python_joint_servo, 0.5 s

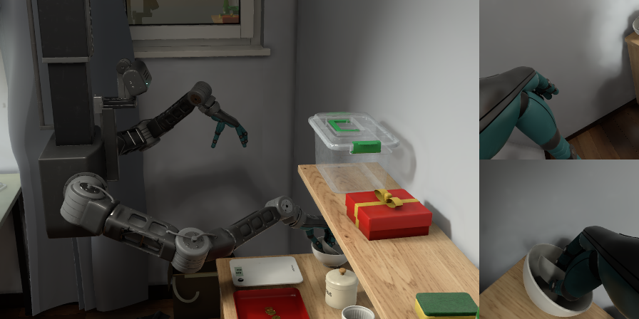R joints 65 20 -63 66 -151 49 -140, 777 -90 73, 31 5 -95, 93 16 32, 4, tips 15 36 124, 21 56 124, 4 54 124, -13 56 121. L joints 62 64 -29 116 68 -98 36, 509 336 289, 0 0 -100, -100 0 0, 96, tips 15 12 123, 21 -106 124, 4 -106 125, -13 -107 122. Torso joints 247. Base. Camera 287 -1911 1027, 11 94 -33, 99 -12 0
right.servo_j([1.141, 0.345, -1.097, 1.155, -2.638, 0.860, -2.438])
right.gripper.move(0.004)
right.move_thumb(0.015, 0.036, 0.124)
right.move_index(0.021, 0.056, 0.124)
right.move_middle(0.004, 0.054, 0.124)
right.move_ring(-0.013, 0.056, 0.121)
left.servo_j([1.087, 1.119, -0.513, 2.018, 1.190, -1.718, 0.629])
left.gripper.move(0.096)
left.move_thumb(0.015, 0.012, 0.123)
left.move_index(0.021, -0.106, 0.124)
left.move_middle(0.004, -0.106, 0.125)
left.move_ring(-0.013, -0.107, 0.122)
torso.move(0.247)
base.move(0.000, 0.000, 0.000)

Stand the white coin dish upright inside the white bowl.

right.servo_j([1.218, 0.273, -1.099, 1.003, -2.449, 0.973, -2.590])
right.gripper.move(0.026)
right.move_thumb(0.014, 0.025, 0.124)
right.move_index(0.021, 0.066, 0.125)
right.move_middle(0.004, 0.065, 0.125)
right.move_ring(-0.013, 0.065, 0.121)
